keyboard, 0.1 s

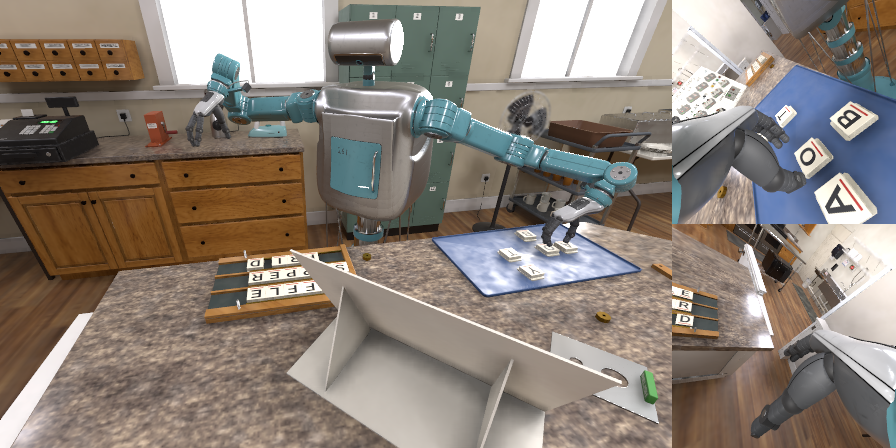R -390 228 983, 0 100 0, -58 0 -82, 96, tips 15 -12 123, 21 106 124, 4 106 125. L 657 486 787, -3 100 -2, 98 3 18, 51, tips 15 -14 125, 21 -79 126, 4 -80 126. Base. Camera 542, 0 48 88, 100 1 0

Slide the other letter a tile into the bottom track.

L> d14 w7
